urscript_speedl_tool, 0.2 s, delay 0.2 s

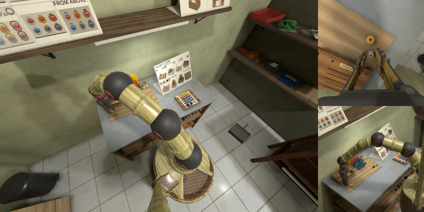R -424 828 475, 0 100 0, -56 0 -83, 30. Base. Camera 868, 0 85 53, 100 -1 0

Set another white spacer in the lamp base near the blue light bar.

speedl(in_tool([0.000, 0.000, 0.000, 0.00, 0.00, 0.00]), a=5)
rq_move(254)
set_base([0.000, 0.000, 0.00])
